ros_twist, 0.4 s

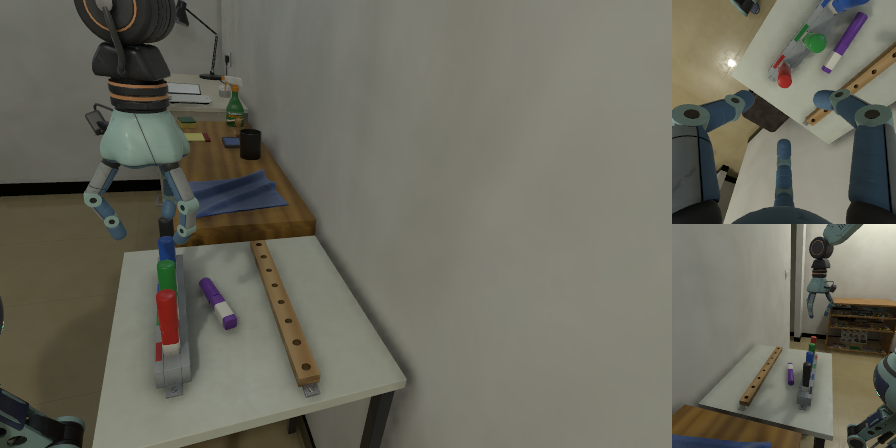R 339 -118 261, 1 -1 -100, 98 19 1, 70, tips 0 -43 146, 37 21 146, -37 21 146. Base. Camera 375 -611 519, 36 81 -46, 93 -35 11

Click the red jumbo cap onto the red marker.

finished: true
